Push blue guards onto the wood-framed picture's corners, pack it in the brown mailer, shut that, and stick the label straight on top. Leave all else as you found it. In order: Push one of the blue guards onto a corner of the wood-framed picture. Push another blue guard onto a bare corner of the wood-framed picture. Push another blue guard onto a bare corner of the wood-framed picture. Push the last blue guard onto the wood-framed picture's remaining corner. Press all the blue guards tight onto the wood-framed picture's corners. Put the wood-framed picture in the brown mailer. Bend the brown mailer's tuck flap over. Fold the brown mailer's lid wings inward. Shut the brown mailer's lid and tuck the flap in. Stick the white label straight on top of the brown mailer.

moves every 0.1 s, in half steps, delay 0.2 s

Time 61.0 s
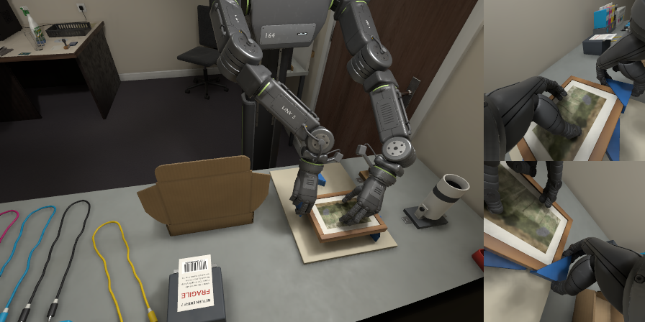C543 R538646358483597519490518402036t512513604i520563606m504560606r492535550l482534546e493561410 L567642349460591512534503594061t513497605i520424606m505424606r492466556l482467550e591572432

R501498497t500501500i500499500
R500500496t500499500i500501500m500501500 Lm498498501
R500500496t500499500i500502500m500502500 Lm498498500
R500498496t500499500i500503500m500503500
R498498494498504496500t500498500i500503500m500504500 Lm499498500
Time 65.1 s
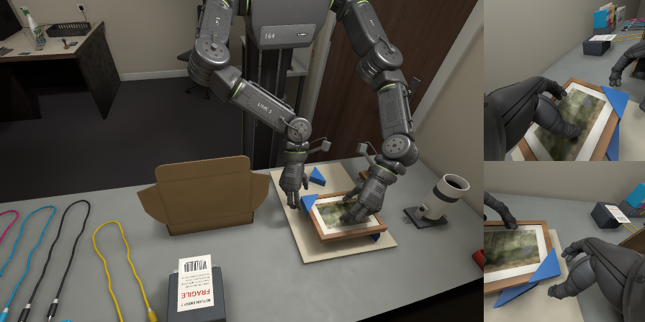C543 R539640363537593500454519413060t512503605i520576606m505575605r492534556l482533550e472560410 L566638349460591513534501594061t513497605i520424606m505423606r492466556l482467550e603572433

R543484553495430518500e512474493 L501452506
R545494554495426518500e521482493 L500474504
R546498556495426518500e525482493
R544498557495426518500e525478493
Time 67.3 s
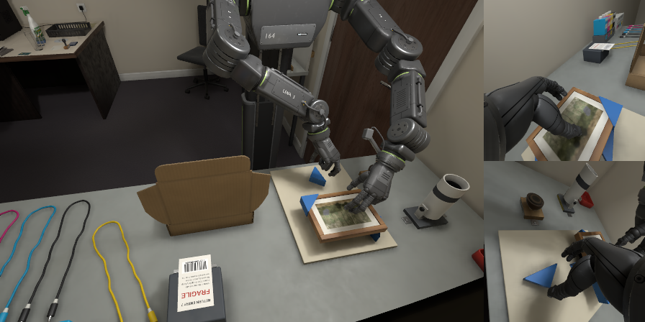C543 R562642392490599510573514433060t512503605i520576606m505575605r492534556l482533550e485556408 L566629350460591513534501594061t513497605i520424606m505424606r492466556l482467550e611567434

hold
hold
hold
R498510501
R497524499e499528507
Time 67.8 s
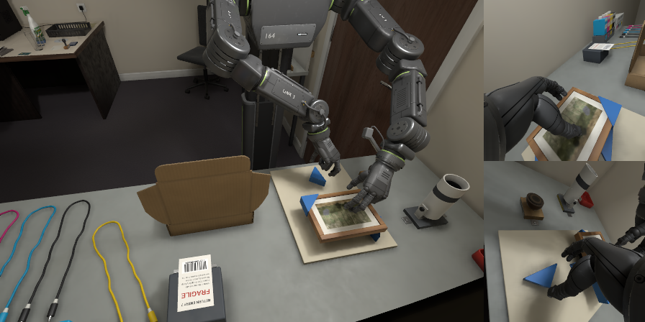C543 R562642392490599510573514433060t512503605i520576606m505575605r492534556l482533550e485556408 L566629350460591513534501594061t513497605i520424606m505424606r492466556l482467550e612567434

R497540497e497544512
R497548497e504550514
R496552502
R499550503498500501500
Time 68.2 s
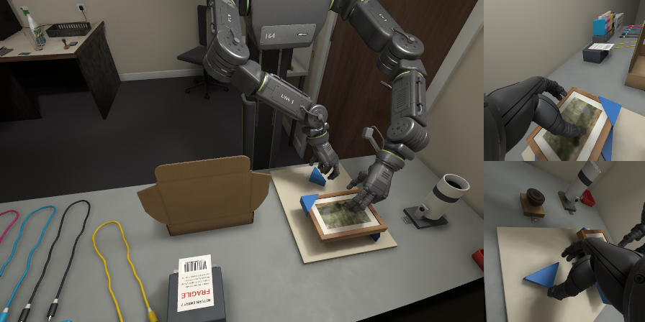C543 R562648392490599510573514433060t512503605i520576606m505575605r492534556l482533550e485562410 L566629350460591513534501594061t513497605i520424606m505424606r492466556l482467550e612567434

R499542503
R499530503
hold
hold
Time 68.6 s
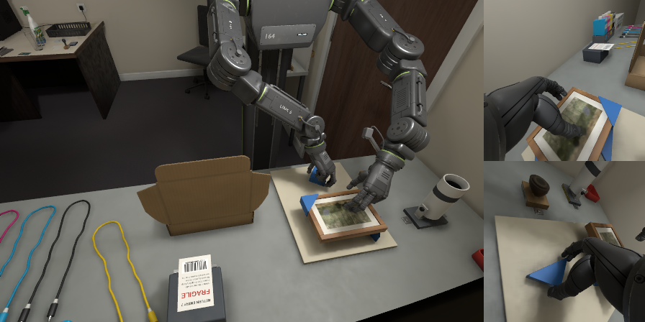C543 R562656392489599509573514433060t512503605i520576606m505575605r492534556l482533550e487567412 L566629350460591513534501594061t513497605i520424606m505424606r492466556l482467550e612567434

hold
Rt500502500i500498500m500497500
Rt500507500i500493500m500492500
Rt500511500i500489500m500488500
Rt500511500i500489500m500488500
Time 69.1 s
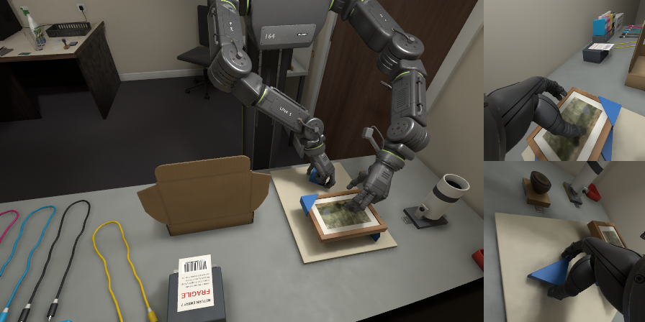C543 R562657392489599509573514433056t512505605i520573606m505573605r492534556l482533550e487568412 L566629350460591513534501594061t513497605i520424606m505424606r492466556l482467550e612567434

Rt500510500i500489500m500488500
Rt500499500i500499500m500498500
Rt501504499i499499499m500501499r500500499l500500499
Rt501510498i499498499m500501499r500500497l500500498
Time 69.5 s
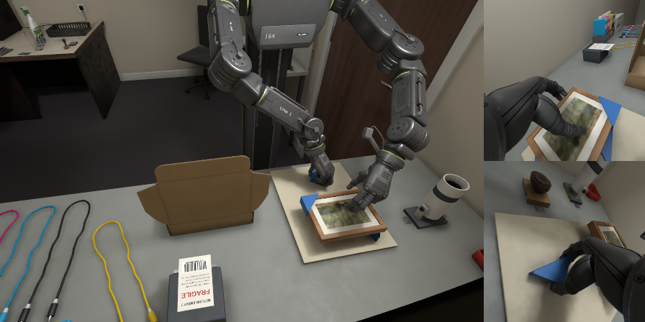C543 R562657392489599509573514433039t512511605i521564606m505561606r492534556l482533550e487568412 L566629350460591513534501594061t513497605i520424606m505424606r492466556l482467550e612567434

Rt501512498i499496499m500499499
Rm500497499l500500498
Rt500511499i499492500m500493499r500500498l500500498
Rm500493499r500500498
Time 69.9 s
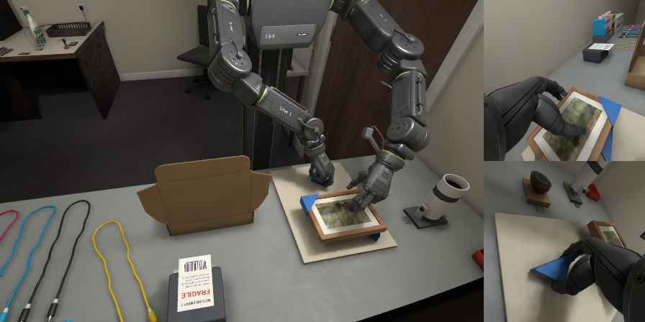C543 R562657392489599509573514433037t513514604i520564605m505563605r492534553l482533548e487568412 L566629350460591513534501594061t513497605i520424606m505424606r492466556l482467550e612567434

Ri499492499r500500498l501500498
Rt501512498r500500498
hold
Ri499496500r500500498l500500498
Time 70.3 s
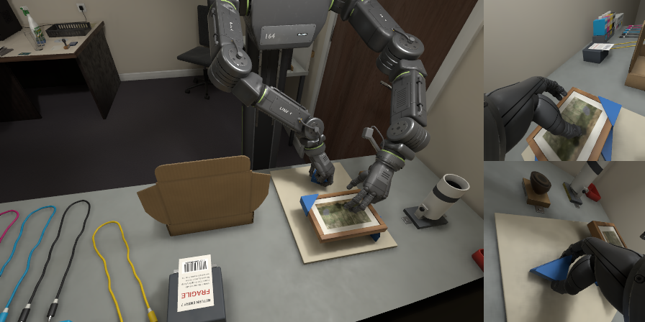C543 R562657392489599509573514433034t512514604i520561605m504560604r492534551l483533546e487568412 L566629350460591513534501594061t513497605i520424606m505424606r492466556l482467550e612567434

R499498503
R499484503
R498466501500498500500t500512498i499495499r499501499l500501499
R497438499500496500500
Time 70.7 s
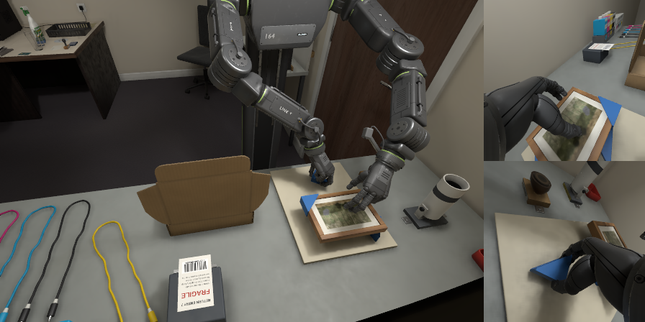C543 R562656392489599509573514433034t513515604i520562605m504560605r492534549l482533544e487568412 L566629350460591513534501594061t513497605i520424606m505424606r492466556l482467550e612567434

R496416495498492501500e487438480
R490406487495488504500
R481410476493482505500r500501499l500501499
R468430457492476508500
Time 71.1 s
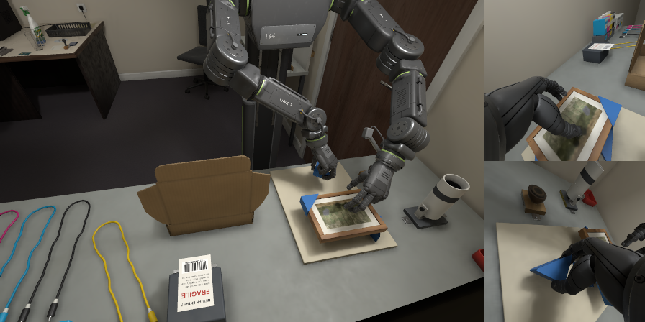C543 R561644391489599507576514436033t512515604i520561605m504560605r491534548l482534543e484558409 L566629350460591513534501594061t513497605i520424606m505424606r492466556l482467550e612567434

R457450440491470508500
R448470425487464510500
R441480414486460513500
R440484413486458513500
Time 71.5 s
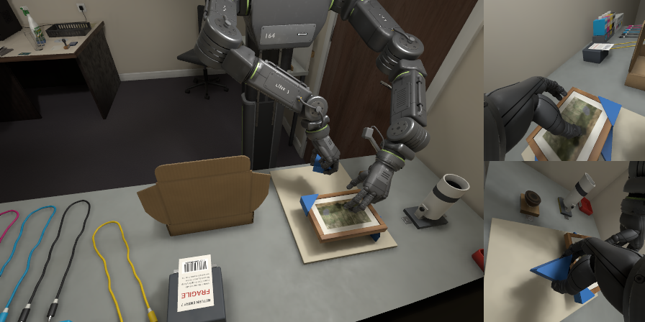C543 R554634381483599499585514449033t512515604i520561605m504560605r492535547l482535543e479548407 L566629350460591513534501594061t513497605i520424606m505424606r492466556l482467550e612567434

R439484411486458513500
R440484413485458511500
R441486419485458511500
R447488429485462511500
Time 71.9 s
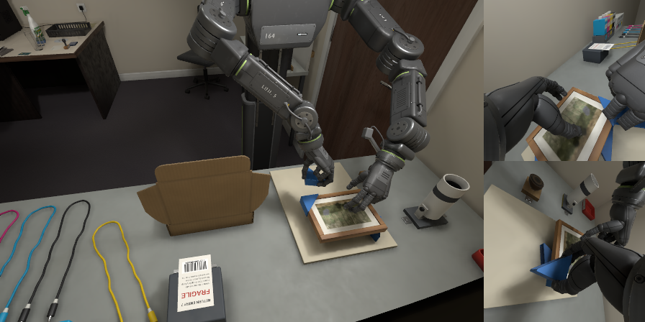C543 R544631364478597486594517470033t512515604i520561605m504560605r492535547l482535543e476545407 L566629350460591513534501594061t513497605i520424606m505424606r492466556l482467550e612567434

R455488441487468510500
R469492459490476507500
R480494474493484505500
R491496489
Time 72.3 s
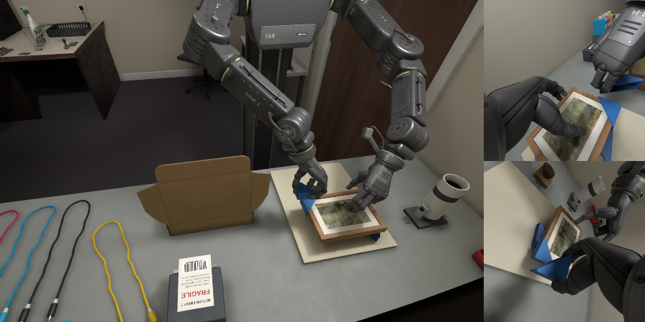C543 R536629352477594475597521487033t512515604i520561605m504560605r492535547l482535543e473549407 L566629350460591513534501594061t513497605i520424606m505424606r492466556l482467550e612567434

hold
hold
R499498503
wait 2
B506500500
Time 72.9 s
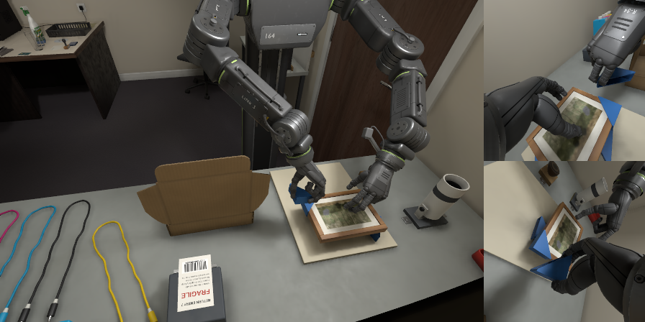C543 R535629350476593473597522490033t512515604i520561605m504560605r492535547l482535543e473550408 L566629350460591513534501594061t513497605i520424606m505424606r492466556l482467550e612567434

B516499501
B528499501
B537499502
B542499502
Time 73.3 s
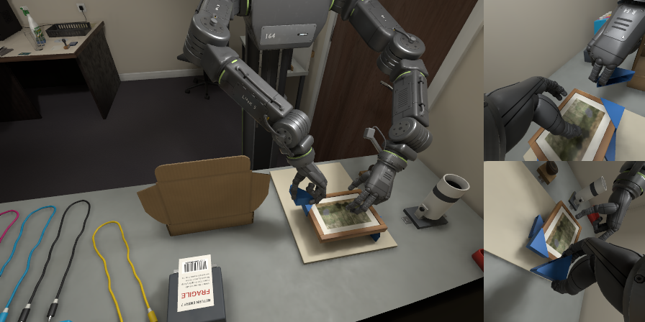C543 R536628346477593472597522491033t512515604i520561605m504560605r492535547l482535543e474550402 L567628346460591513534502594061t513497605i520424606m505424606r492466556l482467550e612567428

B542498502
B538499502
B531499502
B521499501
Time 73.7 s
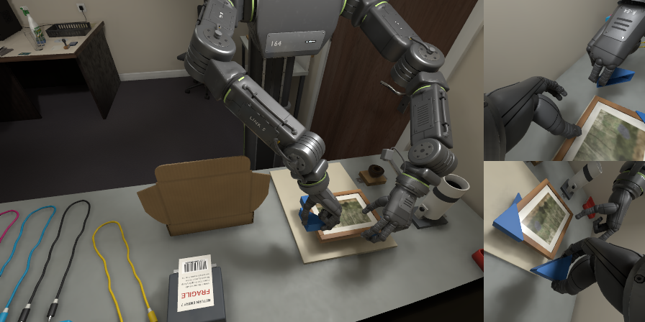C543 R539630327477593473597522491033t512515604i520561605m504560605r492535547l482535543e477550384 L571630326460591513534501594061t513497605i520424606m505424606r492466556l482467550e616567412

B510499500
hold
hold
hold
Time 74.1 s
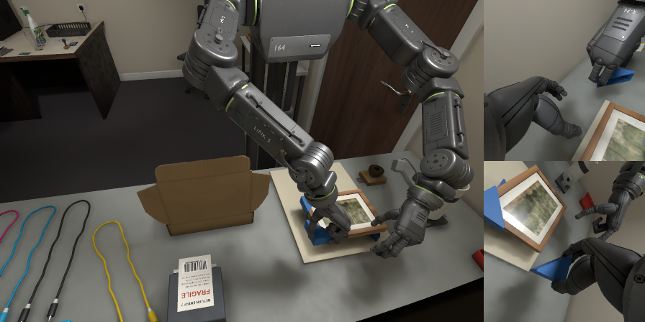C543 R540629322477593472597522491033t512515604i520561605m504560605r492535547l482535543e477549378 L572629321460591513534501594061t513497605i520424606m505424606r492466556l482467550e617567407

hold
hold
hold
hold
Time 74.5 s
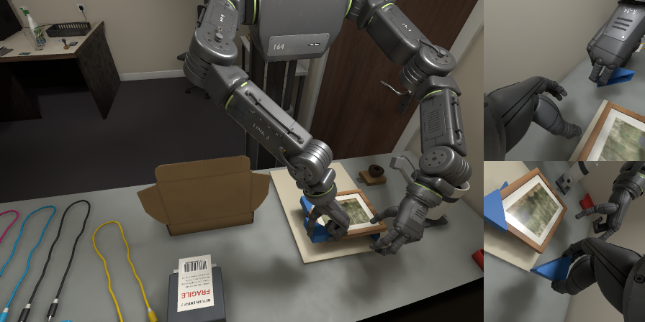C543 R540629322477593472597522491033t512515604i520561605m504560605r492535547l482535543e478550379 L572629322460591513534501594061t513497605i520424606m505424606r492466556l482467550e616567407

hold
R500522504 L498496520500492500500
R503546501 L495498535499482498500
R503556501 L492500552499474498500
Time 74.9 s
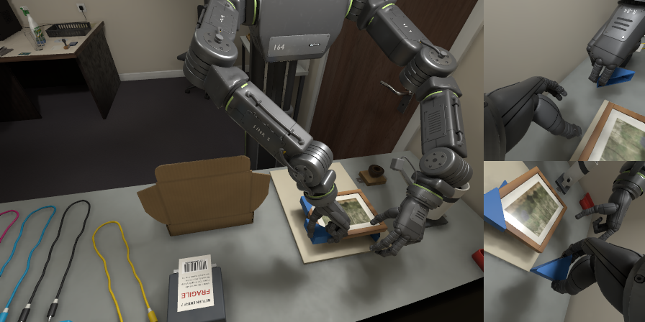C543 R540630322477593472597522491033t512515604i520561605m504560605r492535547l482535543e478550379 L571629322460591513533501595061t513497605i520424606m505424606r492466556l482467550e617567407

R503546503 L490502563500468500500
R500536504 L489504575501466502500e555452515
R498530505 L483506586502464504500
R497522503 L479508596502458504500
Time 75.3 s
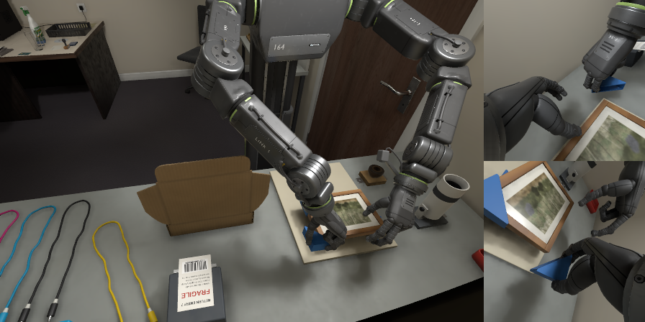C543 R541639322477593473597522491033t512515604i520561605m504559605r492535547l482535543e481557380 L570630331459591505516501599061t513497605i520424606m505424606r492466556l482467550e629558410

R500518504 L482512593499454503500
L489524570496460502500
L492536547496470502500
L494542527498482501500
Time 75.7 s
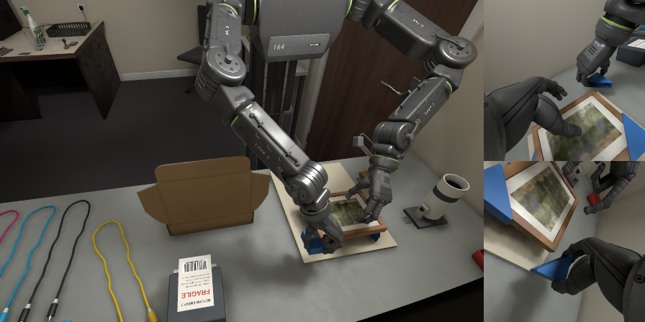C543 R541642322477593472597522491033t512515604i520561605m504559605r492535547l482535543e483560380 L567632346458591495491501600061t513497605i520424606m505424606r492466556l482467550e637568420

L494534516
L497520508e493508499
hold
hold
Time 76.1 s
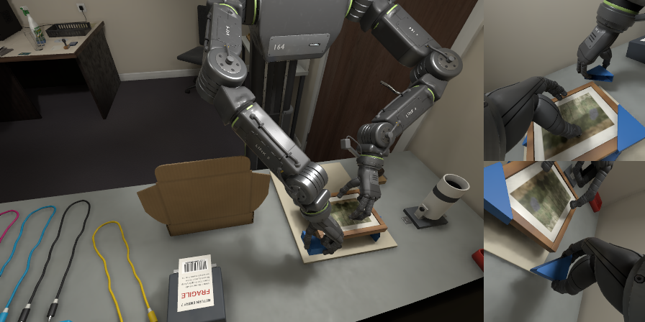C543 R541643322477593472597522491033t512515604i520561605m504559605r492535547l482535543e483560381 L567638349458590491483502599061t513497605i520424606m505424606r492466556l482467550e636574423

hold
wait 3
L500500500
hold
hold
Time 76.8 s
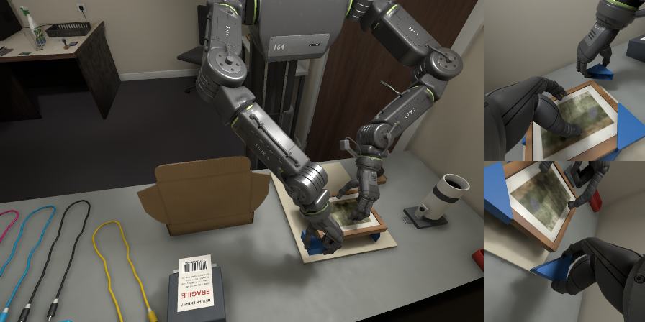C543 R541643322477593472597522491033t512515604i520561605m504559605r492535547l482535543e483560380 L567638349458590491483502599061t513497605i520424606m505424606r492466556l482467550e636574422

hold
R504502505t500510498m502497499r500501499 L501506502
R508506508503500501500t500509499i499497500m501498500 L501514502
R513508510t500507499 L501520502
R515508509i499498500m501499500 L498518501
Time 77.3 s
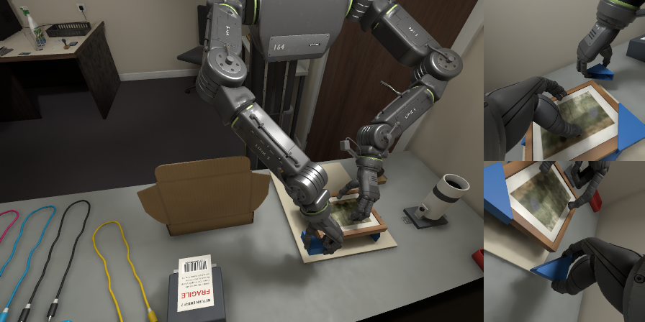C543 R541643322477593472597522491033t512515604i520561605m505559605r492536547l482535543e484561381 L567639349458590491483502599061t513497605i520424606m505424606r492466556l482467550e635574422

R517504510t500506499r500500501l500500501 L498512501
R517502510 L499508503
R514502507l500499501
R509506505r500500501 Lm500499500
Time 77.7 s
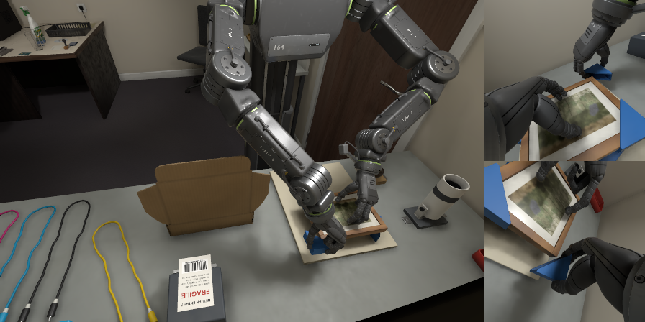C543 R544645323476593473597522492034t512514604i520561605m505560605r492536547l482535543e486562381 L567642349458590491483502599061t513497605i520424606m505424605r492466556l482467550e634576423

R505506502503500497500t501506499i499498500
R503508503507502495500l501500501
R503506503515502489500m500499500
R504504505520500487500r500500501
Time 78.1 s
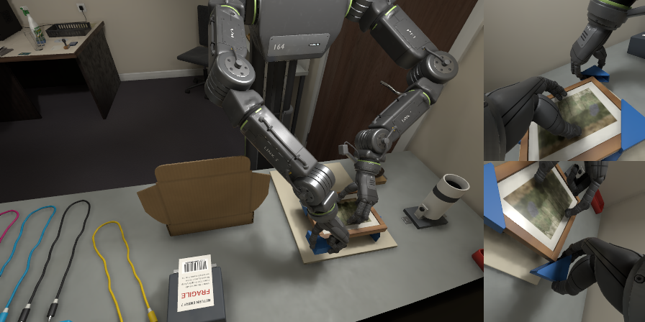C543 R545646323477594474597522492034t511514604i520561605m505560605r492536548l482534544e488564382 L567642349458590490483503599061t513497605i520424606m506425605r492466556l482467550e634576423

R506502504523500483500t501505500
R509500505520500485500
R513500505514500487500
R517498508509500492500
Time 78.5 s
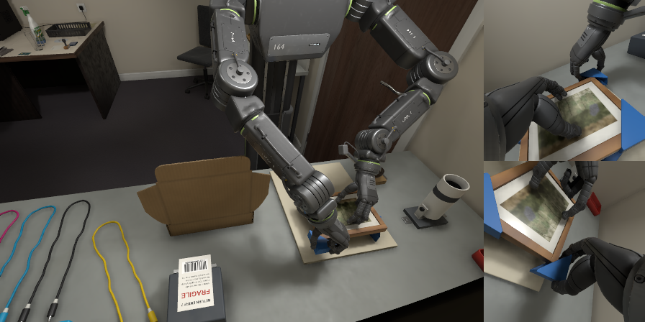C543 R547647324484598486599515493035t512514604i520562605m505560605r492536549l482535544e492568384 L567642349458590490483503599061t513497605i520424606m506424605r492466556l482467550e634576423

R519498509 Lm499498501
R519498509
R516498506
hold
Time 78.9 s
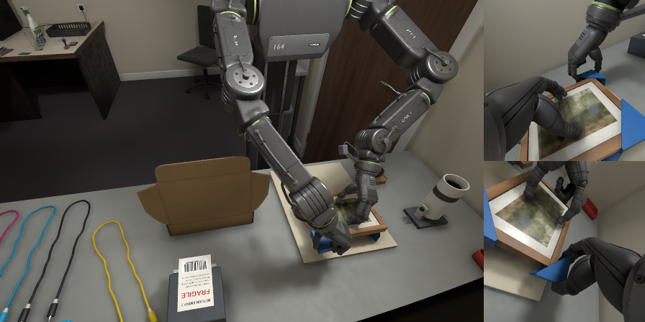C543 R549647325489599491599511494035t510512605i520560605m505559605r492536549l482535544e496570385 L567642349459591490483503598061t513497605i520424606m505424605r492466556l482467550e635576423

hold
hold
hold
Lm500499501
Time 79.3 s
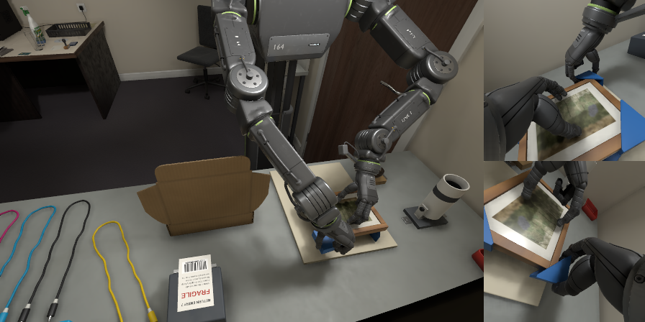C543 R550647325489599491599511494035t509512605i520560605m505558605r492536549l482535544e497570385 L567642349459591490483503598061t513497605i520424606m505423605r492466556l482467550e635576423

hold
Rr500499500 Lm500500501
R505498507t503503500i500504501m500505500r500499501l500499501
Rt503495500i500512501m500514501r500498503l500500502
R507498506t503489500i500518500m500518500r500499502l500499503
R507498506t503489500i500516500m501517500r500500502
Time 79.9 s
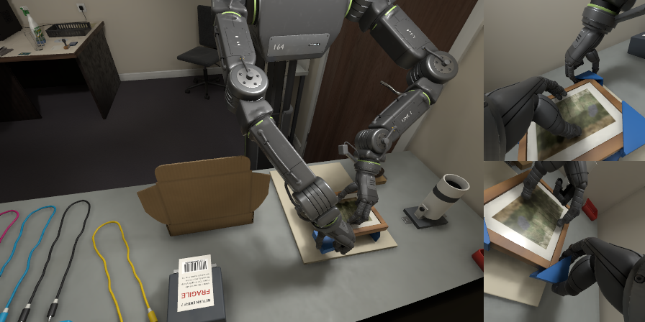C543 R551647325489599491599510494038t509511604i520561605m505560605r492535550l482534545e497570385 L567642349459591490483503598061t513497605i520424606m505423605r492466556l482467550e635576423

R506498504t501492500m500509500r500500502 Lm499501500
R503498503498502501500i500503500l500500501 Lm499501500
R503498497498516505500r500500502l500500501
R505496491495532509500r500500502l500500501
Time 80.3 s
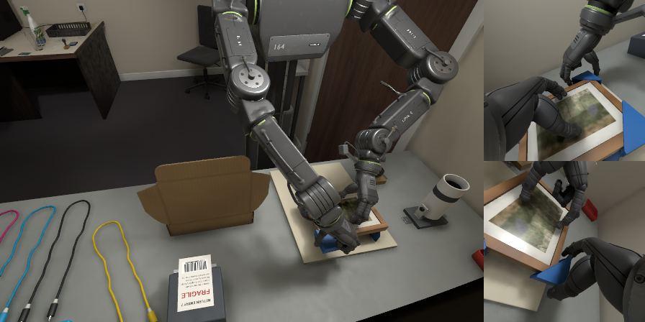C543 R552647325489599491599511494067t512500605i520579606m505579605r492534553l482533548e498570385 L567642349458590490483503599061t513497605i520424606m506423605r492466556l482467550e635576423

R504496483492542512500t500501500l500500501
R500496480492544512500t500502500i500499500m500498500l500499502e517476495
R492498486493538509500t500508500i500493500m500492500r500500501 Lm499502501
R486496493494530507500t500511500i500489500m500488500
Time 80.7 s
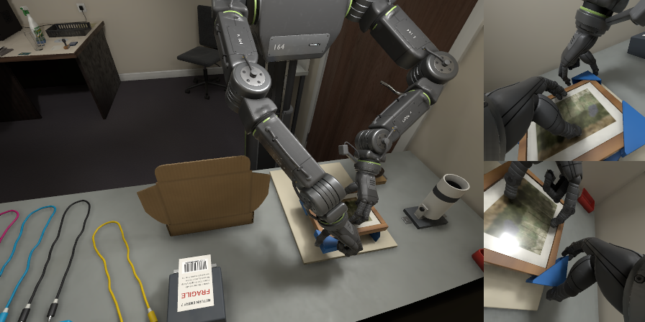C543 R553647323482598491596515476067t513500605i520579606m505579606r492534555l482533549e499568384 L567642349458590490483503599061t513497605i520424606m506423605r492466556l482467550e635576423

R485498500494524507500t500511500i500489500m500489500
R486498504496522506500t500504500i500497500m500495500
R491496504496522506500t500503500i500496500m500497500
R492498506498520505500i500498500 Lm499502500
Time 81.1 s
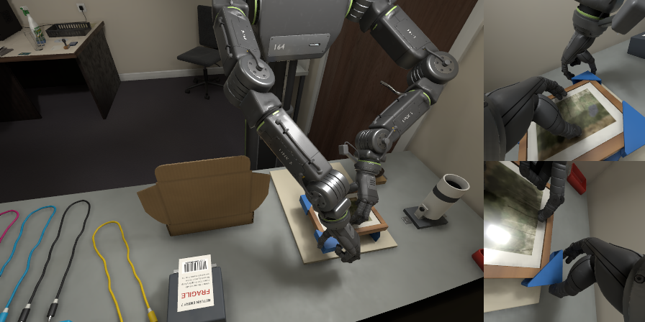C543 R551647321476597492589519458045t513510605i520568606m505567606r492534556l482532550e498563382 L567642349458590490483503599061t513497605i520424606m506423606r492466556l482467550e635576423

R496496517497514503500t500505499i499496499m500496499r500500498l501501498e493488494
R499498529t500499500i500499500m500499500r499500500l501500500e481494495
R500498535t500501500e474492496
R497498534r500500501l500500501e474496496 Lm498502500
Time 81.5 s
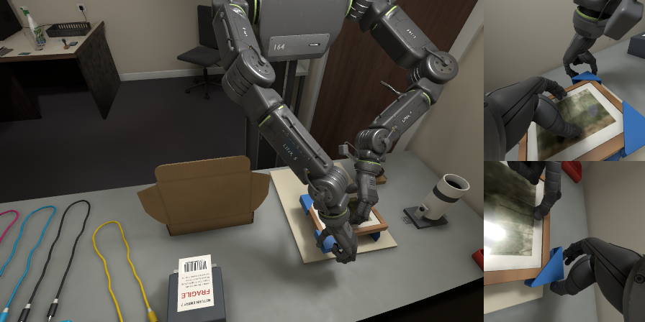C543 R550647322472596493583520449039t513513604i520565605m505564605r492534555l482533549e496560381 L567642349458590490483503599061t513497605i520424606m506424605r492466556l482467550e634576423

R496498532e477496497
R497498528e480500498
R499498522e487504499
R500498515e492508501
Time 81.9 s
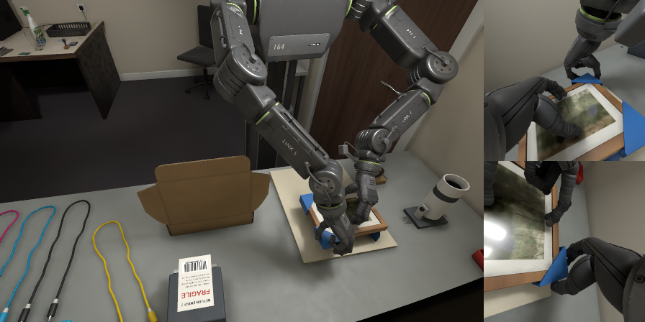C543 R550647328472596493583520448040t513513605i520566606m505565606r492534555l482533550e492559380 L567642349458590490483503599061t513497605i520424606m505423605r492466556l482467550e634576423

R505498511e499510503
R505498507
R507498506
R503498503t501499500i500502500m500503500 Lm500503501
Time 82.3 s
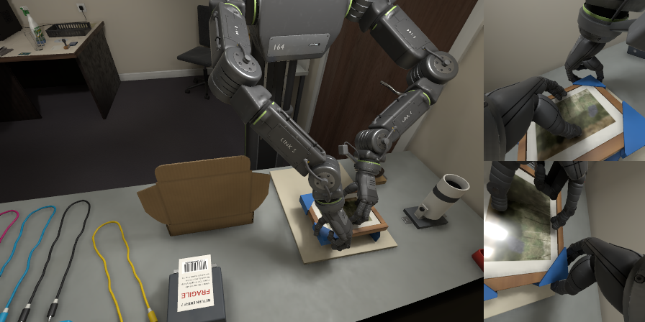C543 R550647330472596493583520448041t512512605i520566606m505565606r492534556l482533550e491560381 L567642349458590490483503599061t513497605i520424606m505423605r492466556l482467550e634576423

R497498499t501498500i500503499m500504500
R492498492i500503499
R491498493
hold
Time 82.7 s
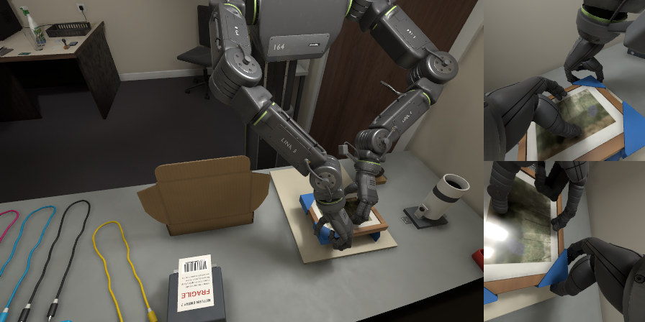C543 R550647330472596493583520449045t512510605i520568605m505568606r492534556l482533550e491560381 L567642349458590490483503599061t513497605i520424606m505424605r492466556l482467550e635576423

Ri500500501 Lm499503500
hold
hold
R494494496t500495500i500505500m500505500 L497492503
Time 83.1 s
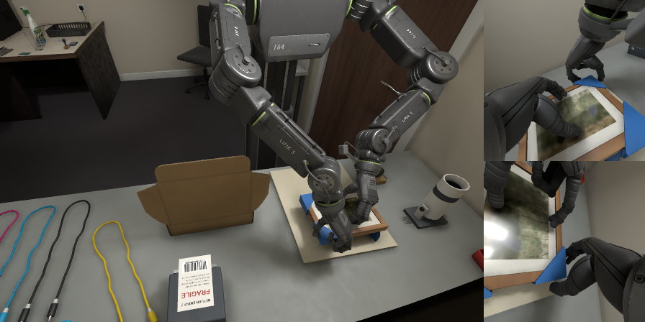C543 R549647329472596493583520449047t513510605i520569606m505569606r492534556l482533550e490560381 L567642349458590490483503599061t513497605i520424606m506424605r492466556l482467550e635576423

R492484491t500497500i500502500m500503500 L500482504t500499500i500502500m499503500
R492450491t500493500i500506500m500507500 L506464504502498499500t500497500i500501500m500502500r500500499l500500499
R494416496 L519452503501494497500t500495500i500502500m500501500r500500498l501500498
R501394508e471432484 L547456503504486494500t499500500m501502500r501500500l501500500
R505398515e477432488 L577470506505478491500t500496500i500507500m500505500r500500501l500500501e535470515
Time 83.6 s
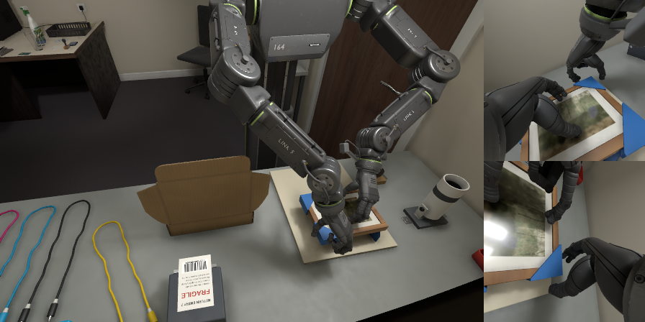C543 R548642327472596493583520448056t513505605i520574606m505574606r492534556l482533550e488556379 L567639349459591491482502598058t513496605i520425606m505426605r492466555l482467550e637573423

R506430515 L603486505506472489500t500492500i500510500m500505500r500500501l500500501e541472524
R504464509 L613496505505470487500i500506500m500505500e538476527
L607512506506472489500t500497500i500505500m500505500
L589522503504476489500t500501500i500501500m500502500
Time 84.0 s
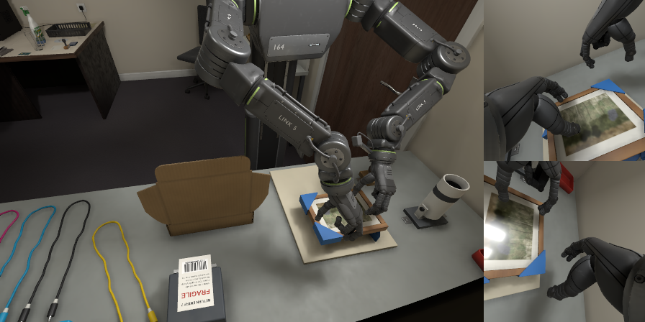C543 R549627328472596493583520448061t513502605i520576606m505576606r492534556l482533550e484547378 L581634350465593488470501595046t513490605i520433606m505431605r492466556l482467550e643569427

L558530503503484492500t500497499i500504499m500502499r500500499l500500499
L529532502502490495500t500499500i500501500m500502500r499500500l500499500
L511522504t500498500i500502500m500502500r500499500l500499500
Lt500495500i500503500m500504500r500500498l500500499
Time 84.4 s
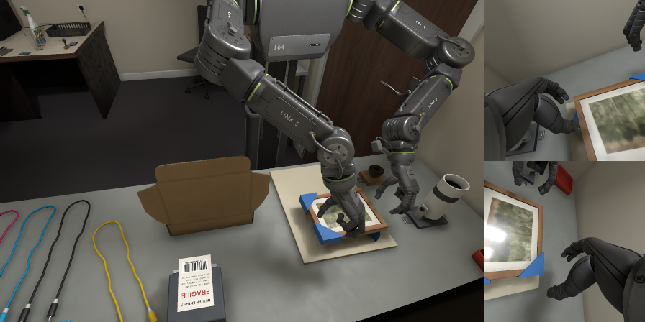C543 R549626328472596493583520448061t513502605i520576606m505576606r492534556l482533550e484547378 L596638350472595487458500591039t513487605i520436605m505435605r492466555l482467550e646569430

L499502503t500499500i501500500m500501500r501500500l500501500
Li500499500m500499500r500500501
Lr500500501
Lm500499500
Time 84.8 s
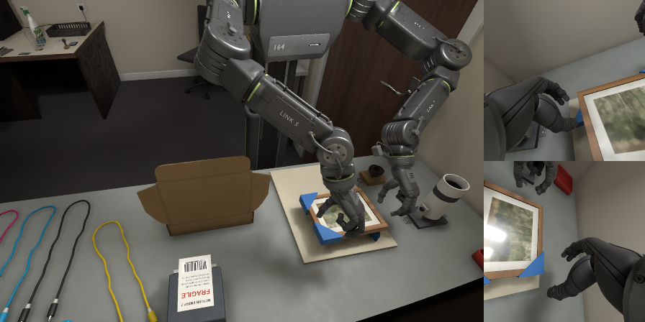C543 R549626329472596493583520448061t513502605i520576606m505576606r492534556l482533550e484547378 L597640350472595486456500590036t513485605i520437605m505436605r492466555l482468550e645570430

L497510503
L497522503
L499536503500498500500
L499542503
L499546503e482520493
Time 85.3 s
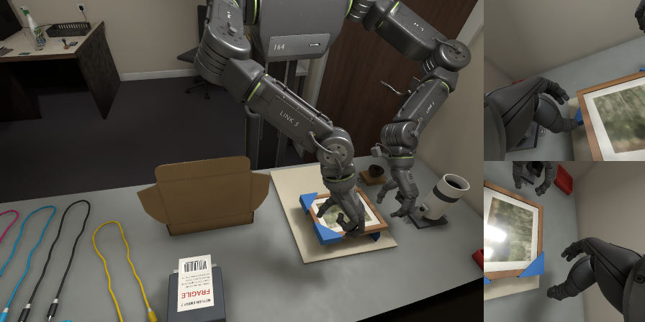C543 R549626329472596493583520448061t513502605i520576606m505576606r492534556l482533550e484547378 L597643350472595487456500590037t513485605i520436605m505436605r492466555l482468550e644572430

L499544503
L499540503
L500536504
L499528503
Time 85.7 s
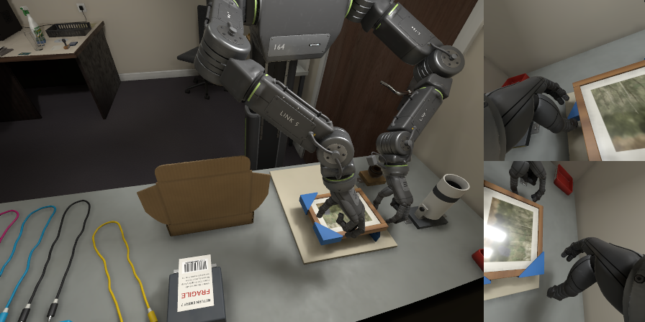C543 R549627329472596493583520448061t513502605i520576606m505576606r492534556l482533550e484547378 L597651350472595486456500590037t513485605i520436605m505436605r492466555l482468550e642575430

L499518503
L499510503
hold
hold
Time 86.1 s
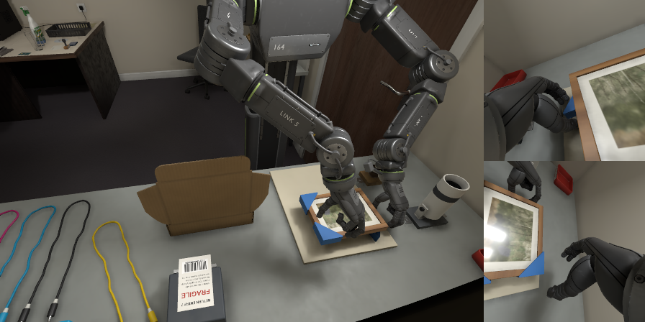C543 R549626329472596493583520448061t513502605i520576606m505576606r492534556l482533550e484547378 L597655350472595486456500590037t513485605i520436605m505436605r492466555l482468550e640578430

Lt500497500i500503500m500503500
Lt500494500i500505500m500505500
hold
Lt500495500i500505500m500505500
Lt500495500i500505500m500505500
